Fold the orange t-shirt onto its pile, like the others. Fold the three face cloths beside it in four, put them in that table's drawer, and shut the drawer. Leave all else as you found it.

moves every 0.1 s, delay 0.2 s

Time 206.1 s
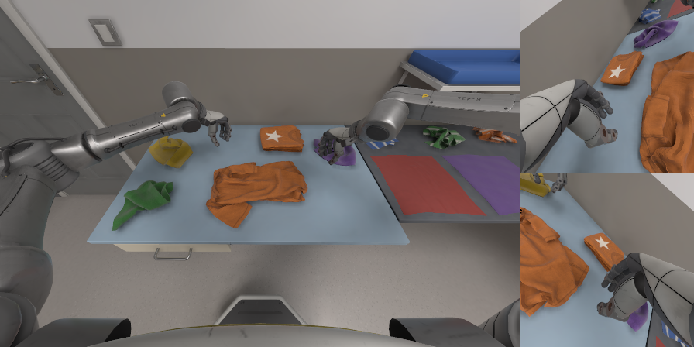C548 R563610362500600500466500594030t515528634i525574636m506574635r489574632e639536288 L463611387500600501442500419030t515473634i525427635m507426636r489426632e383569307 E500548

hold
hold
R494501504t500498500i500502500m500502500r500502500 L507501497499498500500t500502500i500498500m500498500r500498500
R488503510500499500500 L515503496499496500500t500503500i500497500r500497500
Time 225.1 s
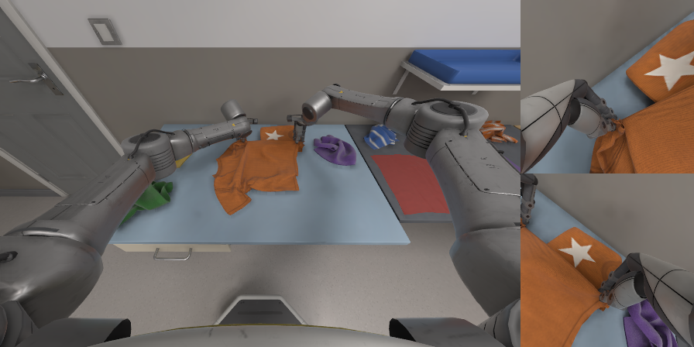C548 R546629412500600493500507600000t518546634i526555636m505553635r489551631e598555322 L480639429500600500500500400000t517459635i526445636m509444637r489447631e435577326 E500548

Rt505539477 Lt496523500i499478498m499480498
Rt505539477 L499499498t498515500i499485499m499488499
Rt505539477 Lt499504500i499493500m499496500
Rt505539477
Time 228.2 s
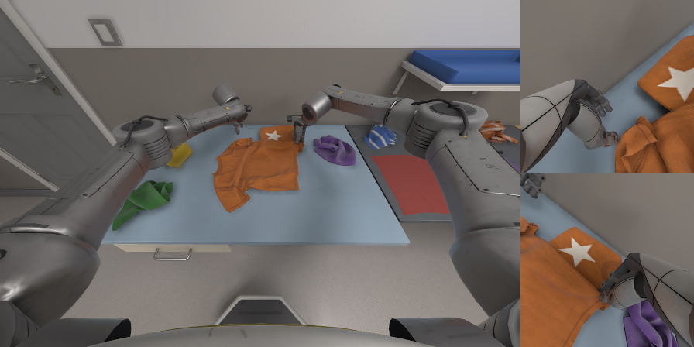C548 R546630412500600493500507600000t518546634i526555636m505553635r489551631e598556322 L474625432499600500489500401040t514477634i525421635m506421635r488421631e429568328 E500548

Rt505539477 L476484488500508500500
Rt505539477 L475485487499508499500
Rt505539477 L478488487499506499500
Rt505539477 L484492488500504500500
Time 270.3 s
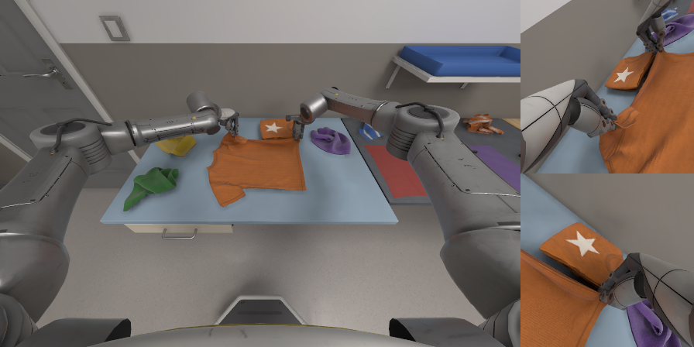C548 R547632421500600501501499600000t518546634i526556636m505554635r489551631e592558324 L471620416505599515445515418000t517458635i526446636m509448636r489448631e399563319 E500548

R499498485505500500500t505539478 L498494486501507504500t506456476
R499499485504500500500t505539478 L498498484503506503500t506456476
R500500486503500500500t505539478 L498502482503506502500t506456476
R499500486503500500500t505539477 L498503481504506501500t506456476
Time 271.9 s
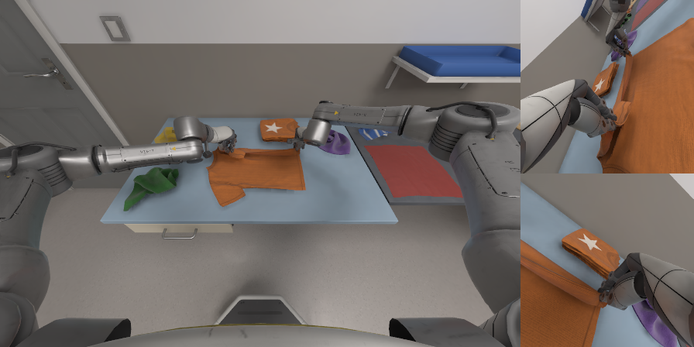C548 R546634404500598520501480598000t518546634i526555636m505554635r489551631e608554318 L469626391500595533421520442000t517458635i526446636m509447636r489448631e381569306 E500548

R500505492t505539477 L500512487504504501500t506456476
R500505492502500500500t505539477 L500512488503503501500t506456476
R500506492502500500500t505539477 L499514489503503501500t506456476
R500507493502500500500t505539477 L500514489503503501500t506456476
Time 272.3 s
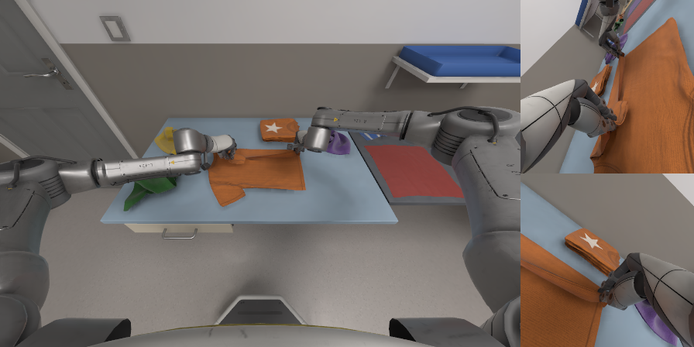C548 R546637401500597523501477597000t518546634i526555636m505554635r489551631e610555317 L469632386500593538417522448000t517458635i526446636m509447636r489448631e379575302 E500548

R500506494502500499500t505539477 L500512491503502501500t506456476
R500504496t505539477 L500509493502501501500t506456476e501507498
R500502497501500500500t505539477 L500505496t506456476
Rt505539477 Lt506456476
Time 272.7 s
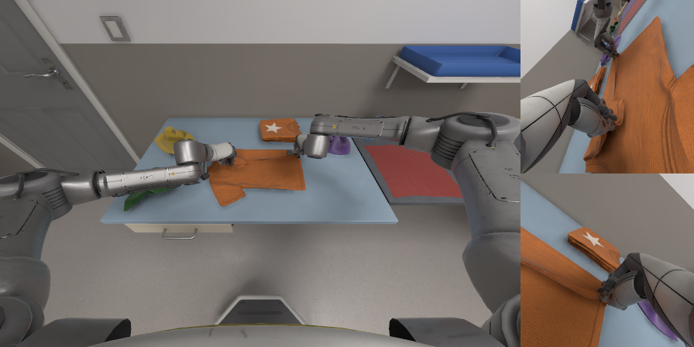C548 R546639399500597526500474597000t518546634i526555636m505553635r489551631e611558316 L468638383500591542416522451000t517458635i526446636m509447636r489448631e378581298 E500548

Rt505539477 Lt506456476
Rt505539477 Lt506456476
Rt505539477 Lt506456476
Rt505539477 Lt506456476
Rt505539477 Lt506456476
Rt505539477 Lt506456476
Rt505539477 Lt506456476
R501500500t505539477 Lt506456476
Rt505539477 Lt506456476
Rt505539477 Lt506456476
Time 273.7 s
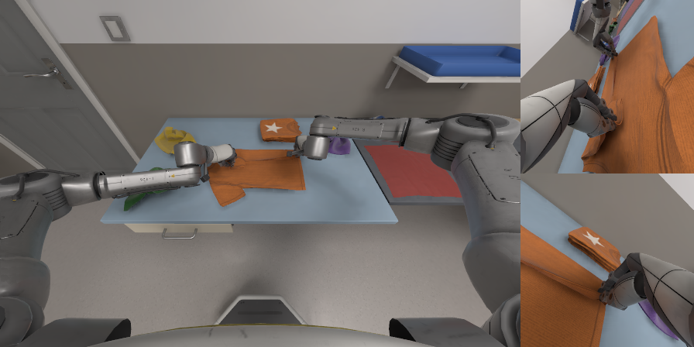C548 R546640399500597526501474597000t518546634i526555636m505553635r489551631e611559316 L468638382500591542415522452000t517458635i526446636m509447636r489448631e377582298 E500548

Rt505539477 Lt506456476
Rt505539477 Lt506456476
R500499497t505539477 Lt506456476
R500500494t505539477 L500500499t506456476
R500500492t505539477 L500501498t506456476
R500500491t505539477 L500501498t506456476
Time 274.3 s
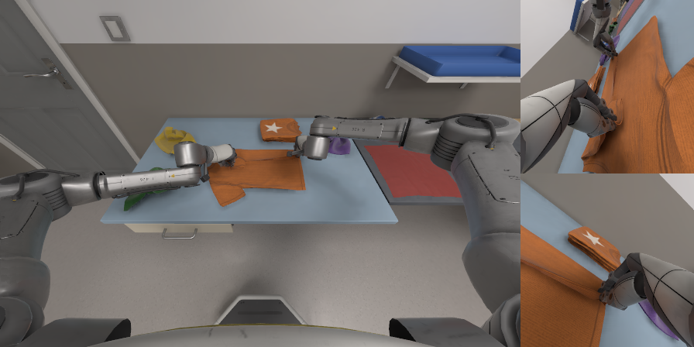C548 R546640399500597526501474597000t518546634i526555636m505553635r489551631e611559316 L468638382500591542415522452000t517458635i526446636m509447636r489448631e377582298 E500548

R500500492t505539477 L500501499t506456476
R500499495t505539477 Lt506456476
Rt505539477 Lt506456476
Rt505539477 Lt506456476
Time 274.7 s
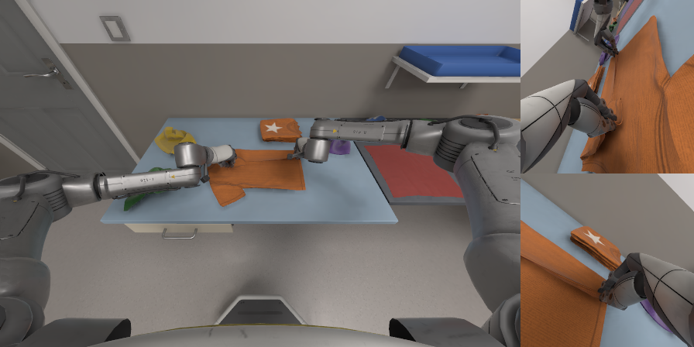C548 R546641396500597526501474597000t518546634i526555636m505553635r489551631e612559315 L468639382500591542415522452000t517458635i526446636m509447636r489448631e378582298 E500548

Rt505539477 Lt506456476
Rt505539477 Lt506456476
Rt505539477 Lt506456476
Rt505539477 Lt506456476
Rt505539477 Lt506456476
Rt505536480i493477489m500490495r500502500 Lt506459478i493523488m497511493r500499500
Rt502519491i496490495m501500498r500508501 Lt502477489i497506497m498501497r500491501
Rt499495498i499508499m501512500r500516501 Lt499502498i500490500m498486501r500486501
Rt497485500i500515499m501517500r500514500 Lt498514499i500484500m498482501r500484500
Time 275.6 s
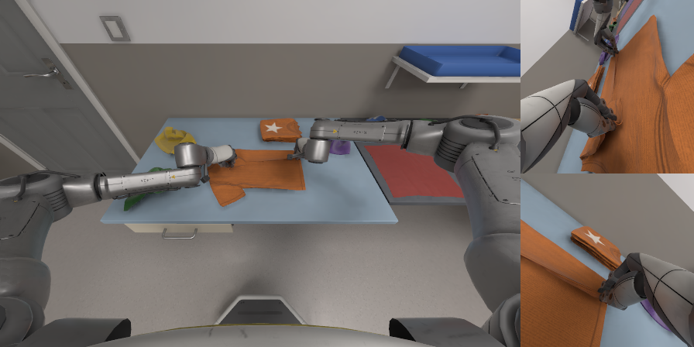C548 R546640395500597526501474597000t518546634i526555636m505553635r489552631e612559315 L468639382500591542415522452000t517458635i526445636m509447635r489448631e378582298 E500548

Rt497482501i499515499m501516501 Lt497517500i499480500m498483500
Rm500509501r500507499 Li499488499m499490499r500491499
Rt499495500i499503500m500502500 Lt499505500i499496499m500497499
Ri500499500m500499500 Li500502499
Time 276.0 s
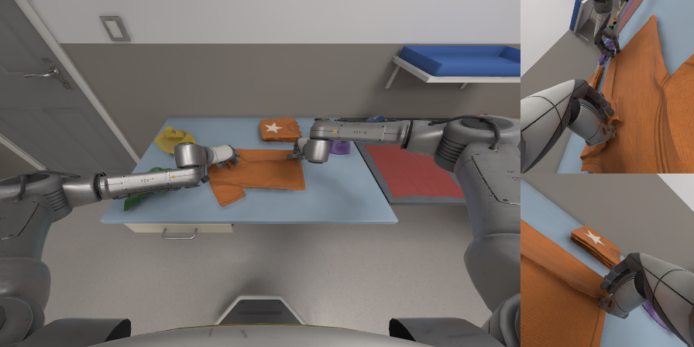C548 R546640395500597526501474597022t516532634i525570635m507571635r489567631e612559315 L468639382500591542415522452026t515470634i525427636m506428635r489431631e378582298 E500548

Rt500501500 Lt500499500i500502500
hold
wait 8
R500497492 L499496493
R501493485 L498492486
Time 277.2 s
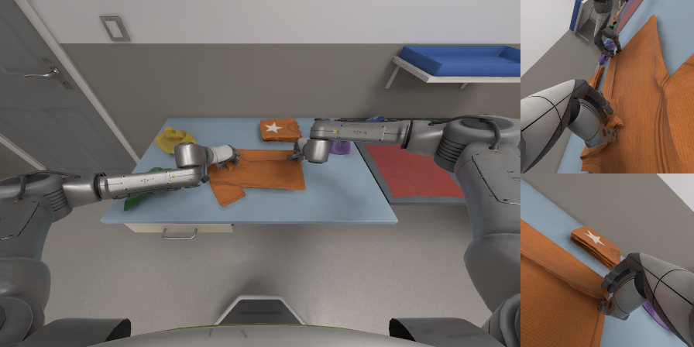C548 R546640395500597526501474597025t515530634i525571635m507571635r489571631e612559315 L468639382500591542415522452028t515472634i525428635m507427635r488427631e378582298 E500548

R502488480498500500500 L496487481498498499500
R503484479496500500500 L495483481494495498500
R505481482495500500500 L495481483491492497500
R505480484494500500500 L495480486490490497500
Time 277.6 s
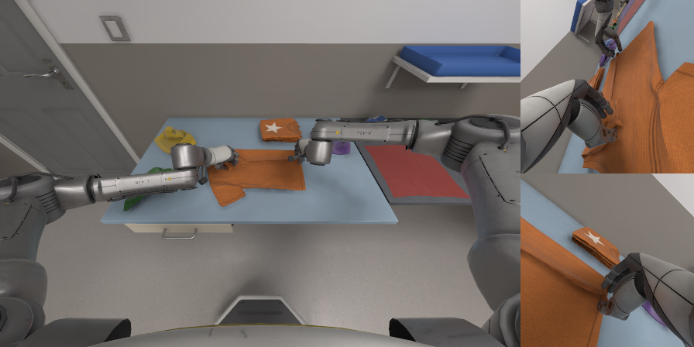C548 R546638390500597525501475597025t515530634i525571635m507571635r489571631e615557313 L467636377500591541416522451028t515472634i525428635m507427635r488427631e375581295 E500548

R505479486494500500500 L495481487489490497500
R506481485494499500500 L495483486489490497500
R505484484494499500500 L496486484491488497500
R505487482495500500500 L496487483493486498500
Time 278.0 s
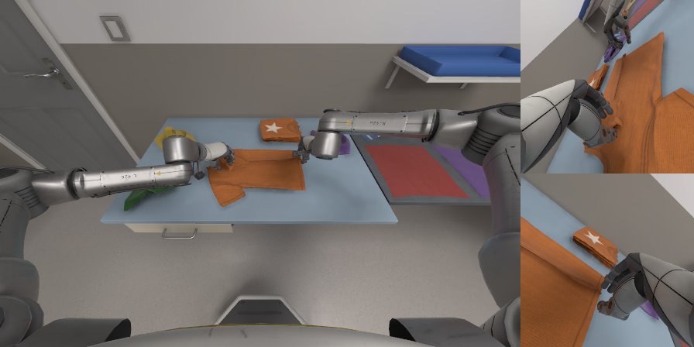C548 R548629383500599517501483599025t515530634i525571635m507571635r489571631e620548310 L465628370500597526426517435028t515472634i525428635m507427635r488427631e371573294 E500548

R504489482496500500500 L496489482494486499500
R504489482496500500500 L496490482495486499500
R504490481496500500500 L497490481495486498500
R504491480496500500500 L497491480495486498500
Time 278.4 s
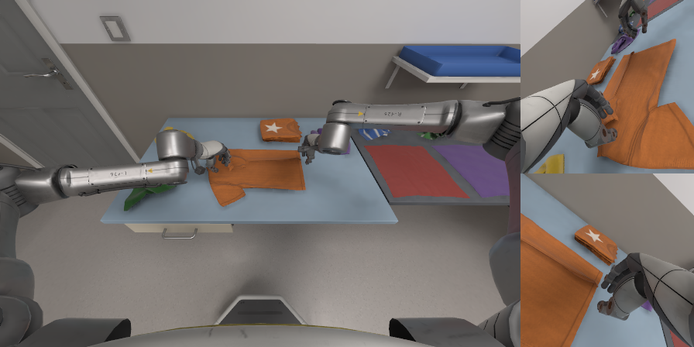C548 R550624376500599511500489599025t515530634i525571635m507571635r489571631e623544307 L463624364499599517438513422028t515472634i525428635m507427635r489427631e370572293 E500548

R503492480496500500500e505490495 L497493479495486499500e501497502
R503492480496500500500 L497494479494486499500
R503494479496500500500 L497494478494486499500
R503496480496500500500 L497495478495486499500
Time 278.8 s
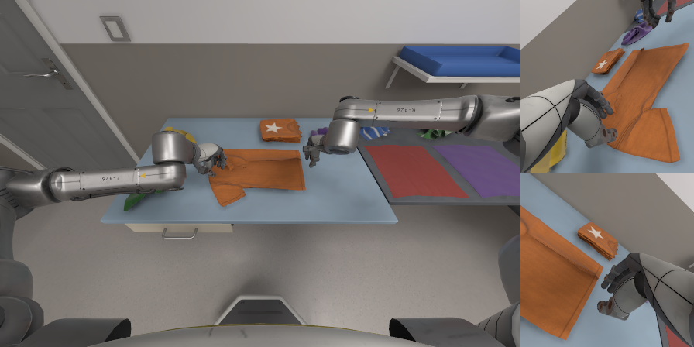C548 R552620367500600505500495600025t515530634i525571635m507571635r489571631e626539303 L461620354499600509459507409028t515472634i525428635m507427635r489427631e369571292 E500548

R502497483 L498497482496488500500
R501498487498500500500 L499499486497492500500
R501499493 L500499492498496500500
hold
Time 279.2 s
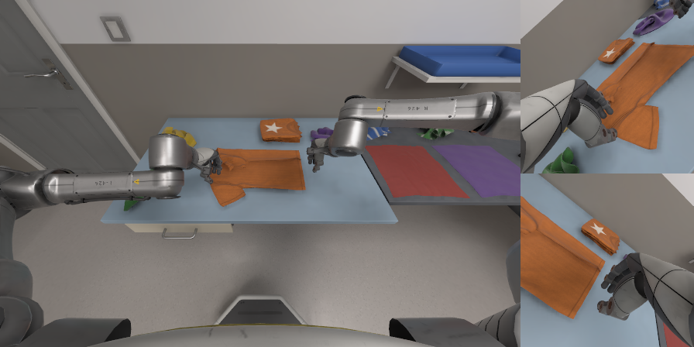C548 R553619360500600501500499600025t515530634i525571635m507571635r489571631e629538301 L460619346500600502477502403028t515472634i525428635m507427635r489427631e369572293 E500548

hold
hold
R495504497 L504505496500498500500t500501500i500499500m500499500r500499500
R490510496 L508511492500495500500
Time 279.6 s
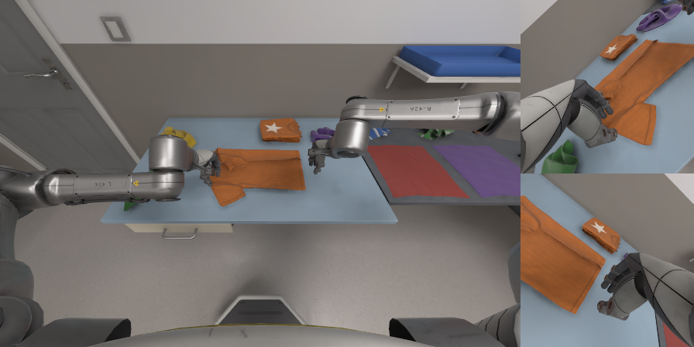C548 R553619359500600500500500600025t515530634i525571635m507571635r489571631e629537301 L460619345500600500479500402028t515472634i525428635m507427635r489427631e369572293 E500548

R486517495 L512517490500492500500
R485521494 L513520489500490500500
R487524494 L512524489500489500500
R489524495 L510525491501490500500
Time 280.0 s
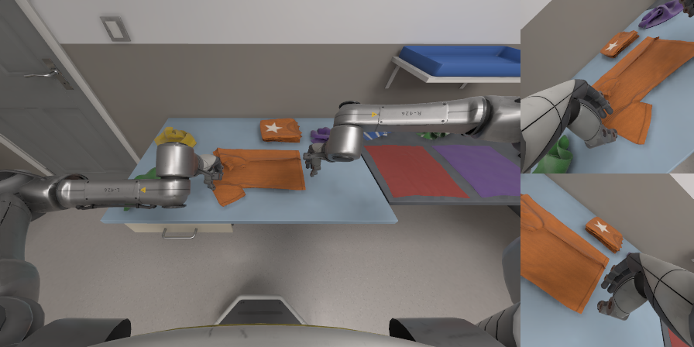C548 R549624357500600500500500600025t515530634i525571635m507571635r489571631e625542305 L464624342500600500487500401030t515472634i525427635m507426635r488426631e375581296 E500548

R492525496 L508527493501493500500e513523501
R494525497 L506527495
R497522497 L504522497500499500500
R498516498 L502516498
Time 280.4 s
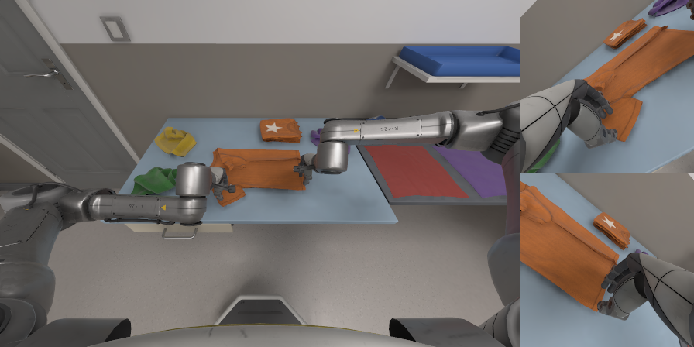C548 R545634356500600500500500600025t515530634i525571635m507571635r489571631e622548308 L467634339500600501499501400030t515473634i525427635m507426635r488426631e379590296 E500548

R499509498 L501508498
R500502499
hold
hold
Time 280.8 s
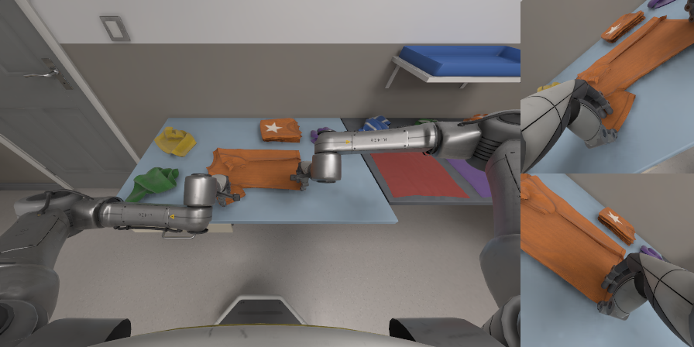C548 R544641355500600500500500600025t515530634i525571635m507571635r489571631e621553309 L469641338500600501500501400030t515473634i525427635m507426635r488426631e381594294 E500548

hold
hold
L499499500
hold
L500499500
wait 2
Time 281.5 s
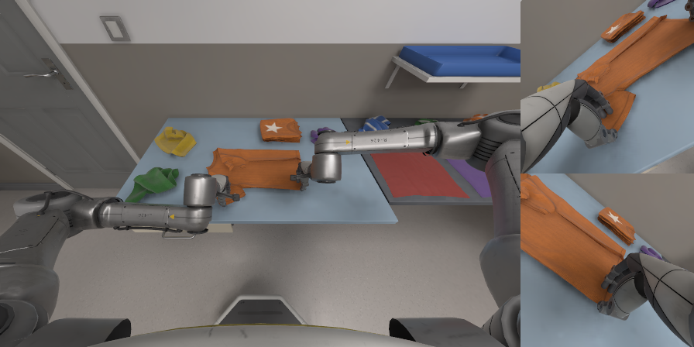C548 R544641355500600500500500600025t515530634i525571635m507571635r489571631e621553309 L468641339500600501500501400030t515473634i525427635m507426635r488426631e381594295 E500548

hold
R500500499 L500500499
R500501499 L500501499
R500502499 L500502499
R500502499 L500503499
R500502499 L500503499
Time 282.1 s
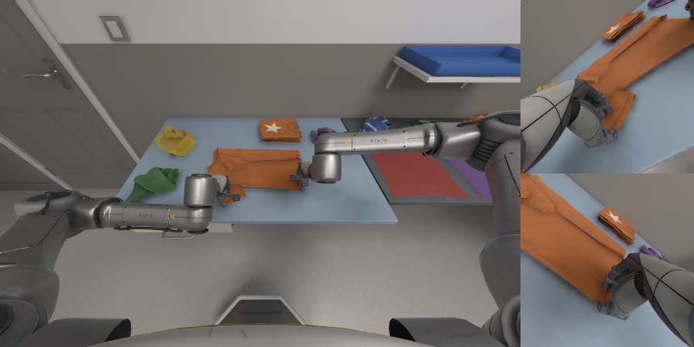C548 R544642355500600500500500600025t515530634i525571635m507571635r489571631e621553309 L468642339500600501500501400030t515473634i525427635m507426635r488426631e381595294 E500548

R500502499 L500502499
R500502499 L500502499t500495499i500502500m500501500r500504500
R500502499 L500503499t501490498i500505499m500502500r500505500
Rm500501500 L500504499t501488498i499506499m500503500
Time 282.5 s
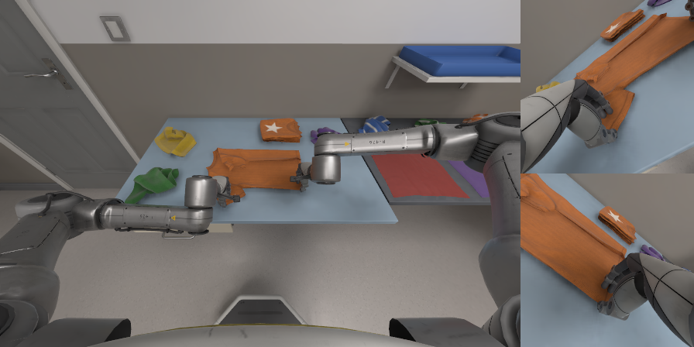C548 R544643355500600500500500600024t515530634i525571635m507571635r489571631e620554309 L468643339500600501500501400030t515472634i525427635m507426635r488426631e381595294 E500548

R500502499 L500503499t500492499
Lt499498500i500502500r500502500
Rm500501501 Lt499502501r500503500
Ri501501501 Lt499504501i500499501
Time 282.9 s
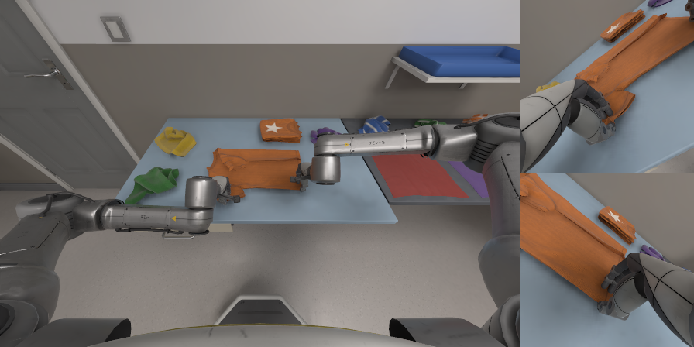C548 R544643356500600500500500600024t515530634i525570635m507570635r489571631e620554310 L469643339500600501500501400014t517461632i524432634m507429634r489431631e381596294 E500548

R500502498499500499500m500502501 Lt499504501i500499501m500500501
Rm500502501 Lr500501500
Rm500502501 Lt499503501
Ri500501500 Lr500501500
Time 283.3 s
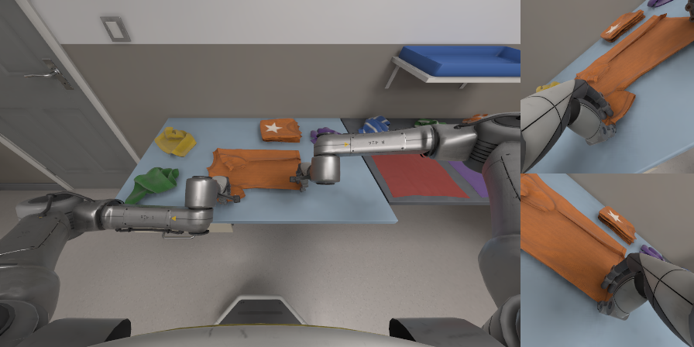C548 R544643356500600500500500600025t515530634i525571636m507571635r489571631e620554310 L469643339500600502500502400019t516466634i524432635m507430635r489434631e381596294 E500548

R499502500t500503500i500496500m500497500r500497500 L500503500t500493498i500504499m500503499
R499502501t501504500i500495500m500495500r500496500 L500503501t502478492i499511496m500507498
R500502502t501504500i500495500 L499503502t504465484i498519493m499511496r500501500
R500502501t501504500i500495500m500496500r500496500 L499502503t503469485i498517493m499509497
R500502501t501504500i500495500m500496500r500496500 L499501503t502475487m500506498r500502500
R500502501i500495500m500496500r500496500 L500501504t502475487i498517494m500504499r500503500
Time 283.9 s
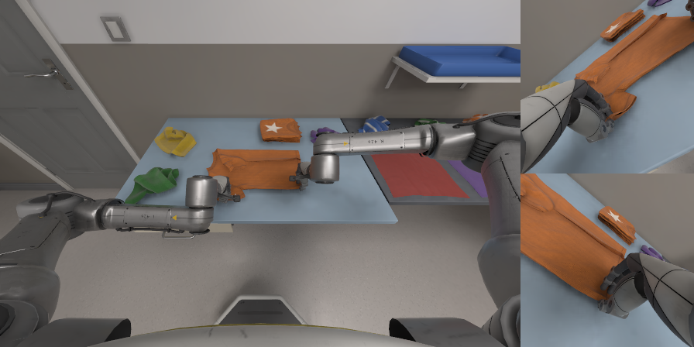C548 R544643357500600500500500600017t516534634i525566635m507567635r489568631e620554310 L469644340500600501500501400000t518454630i524438633m506436632r489435631e381596294 E500548

R500503502t501504500i500495500m500496500r500496500 L500502504t502474486i498519493m500505499
R500503502t501504500i500495500m500496500r500496500 L500502504t503474486r500503500
R500502501i500496500m500496500r500496500 Lt503473485i497520492m500506498r500503500
Rt501504500i500496500m500496501r500496500 L500502501t503472485i496520492m500507498
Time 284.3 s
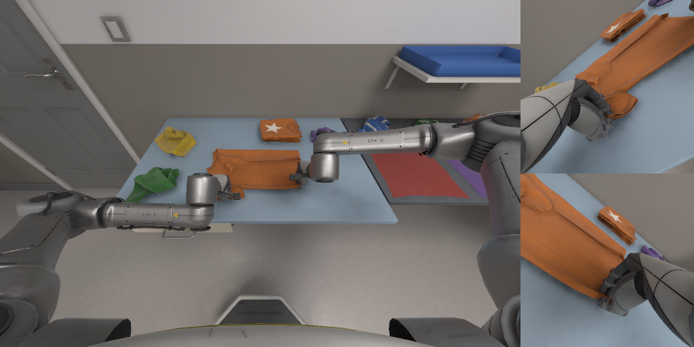C548 R544643358500600500500500600005t517538634i525559635m506561635r489563631e619554311 L469643342500600501500501400000t518452630i525438634m506440632r489438631e381595295 E500548

R500503499t501504500i500496500m500496501r500496500 Lt503472485r500502500
Rt501505500i500496499m500496500r500496500 Lt503471484i496520491r500502500
Rt501506500i500496499m500495500r500496500 Lt503470484i496521491m500508497r500502500
R500502498t501504499i500499500m500499500r500495500 Lt503470483
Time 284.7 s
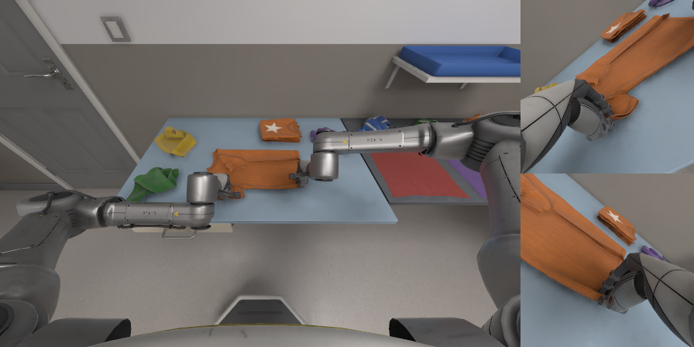C548 R544643359500600500500500600000t517540635i525555636m507556635r489558631e619554311 L469643342500600501500501400000t518452631i525439634m506441633r489441631e382595295 E500548

Rt502519493i497491497m500495498r500495500 L499502500t503470483i501523490
Rt504535484i495482492m499490495 Lt503470483m499509496r500501500
R500503499t506545475i493476487m499487493 L500502499t503470483r500502500
Rt506544475i494476487 Lt504469483
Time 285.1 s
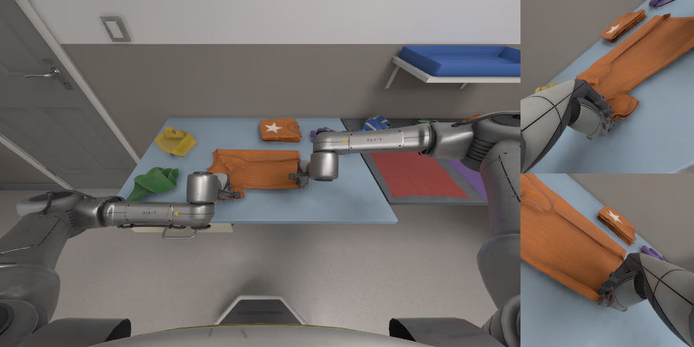C548 R544643358500600500500500600000t517540635i525554636m507554635r489552631e619554311 L469643343500600501500501400000t518452631i524439635m507441633r489443631e382595295 E500548

Rt506544476 L499502499t504469483i498523489
Rt506542477 Lt504469483
Rt506542477 Lt504469483i498524489
Rt506542477 Lt503470483m500510496
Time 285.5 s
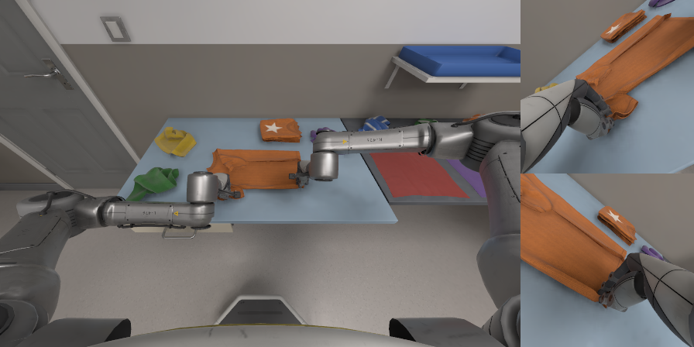C548 R544643359500600500500500600000t517543635i525553635m504552634r489551631e619554311 L469643342500600501500501400000t518451631i523438635m506442633r489444631e381595295 E500548

Rt506542477 Lt503470483
R500502499t506542477 Lt503470483i496524489
Rt506542477 Lt504469482r500501500
Rt506541477 Lt504469482i496525488
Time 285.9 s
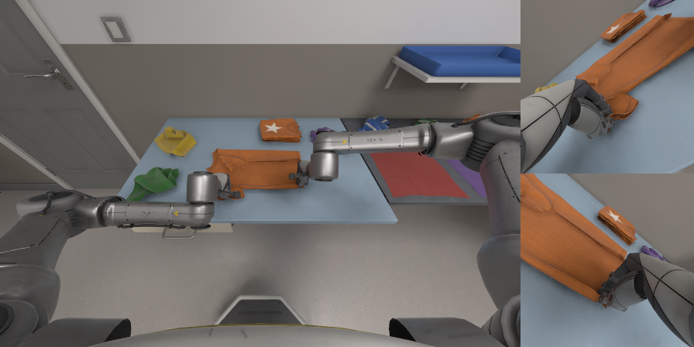C548 R544643358500600500500500600000t517543635i525554636m504552634r489551631e619554311 L469643342500600501500501400000t519451631i525438636m506442634r489445631e381595295 E500548

R500501499t506541477 L499500500t504469482
R500499499499500500500t506541477 L499495501498500500500t504469482
R500497500498500500500t506541477 L500489502496500500500t504469482i494524489
R500494501497500500500t506541477 L500483504496500501500t504469482m500511495
R501492502496500500500t506541477 L500480505496500501500t504469482
R501491502496500501500t506541477 L500480506495500500500t504469482r500501500
